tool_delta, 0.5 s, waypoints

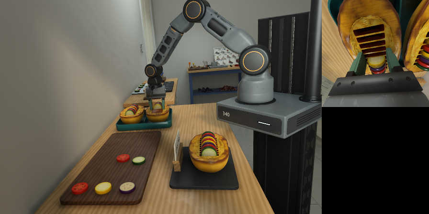R -50 324 1175, -1 100 0, -100 -1 6, 52. Base. Camera 1253, -3 27 96, 100 10 0

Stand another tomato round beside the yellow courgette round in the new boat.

R535508469501509499506 B500500500
